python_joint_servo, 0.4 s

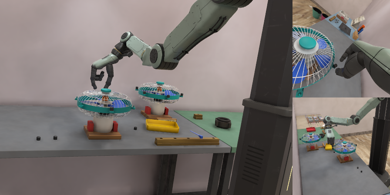R joints 21 47 56 36 -93 -73, 751 -129 196, 0 -1 -100, 55 83 -1, 17, tips 20 31 149, 20 82 150, 8 52 89, -14 48 80. Torso joints 722. Base. Camera -369 885 466, 62 -76 -20, -75 -65 12
arm.servo_j([0.370, 0.821, 0.975, 0.623, -1.622, -1.265])
arm.gripper.move(0.017)
arm.move_thumb(0.020, 0.031, 0.149)
arm.move_index(0.020, 0.082, 0.150)
arm.move_middle(0.008, 0.052, 0.089)
arm.move_ring(-0.014, 0.048, 0.080)
torso.move(0.722)
base.move(0.000, 0.000, 0.000)

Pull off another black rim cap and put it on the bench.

arm.servo_j([0.371, 0.807, 0.963, 0.629, -1.597, -1.267])
arm.gripper.move(0.016)
arm.move_index(0.020, 0.082, 0.149)
arm.move_middle(0.008, 0.052, 0.090)
